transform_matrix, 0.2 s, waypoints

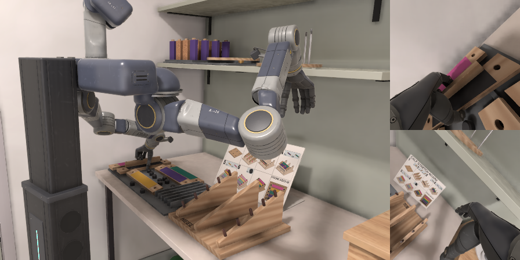R 429 -426 453, 0 0 -100, 100 0 0, 96, tips 15 -12 123, 21 106 124, 4 106 125, -13 107 122, -28 104 102. L 597 465 34, -12 9 -99, -25 -97 -5, 51, tips 15 -12 125, 24 -78 126, 6 -78 125, -10 -40 66, -22 -39 59. Base. Camera -504 -848 604, 74 64 -21, 66 -75 2
right matrix: 0.000 1.000 -0.002 0.429 1.000 0.000 0.002 -0.426 0.002 -0.002 -1.000 0.453; gripper: 0.096; thumb: 0.015 -0.012 0.123; index: 0.021 0.106 0.124; middle: 0.004 0.106 0.125; ring: -0.013 0.107 0.122; little: -0.028 0.104 0.102
left matrix: 0.961 -0.249 -0.124 0.597 -0.240 -0.967 0.086 0.465 -0.141 -0.053 -0.989 0.034; gripper: 0.051; thumb: 0.015 -0.012 0.125; index: 0.024 -0.078 0.126; middle: 0.006 -0.078 0.125; ring: -0.010 -0.040 0.066; little: -0.022 -0.039 0.059
base: 0.000 0.000 0.000

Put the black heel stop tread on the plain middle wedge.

left matrix: 0.961 -0.249 -0.123 0.597 -0.240 -0.967 0.084 0.465 -0.140 -0.052 -0.989 0.034; gripper: 0.033; thumb: 0.017 -0.045 0.117; index: 0.023 -0.064 0.123; middle: 0.006 -0.063 0.120; ring: -0.010 -0.040 0.063; little: -0.020 -0.039 0.057
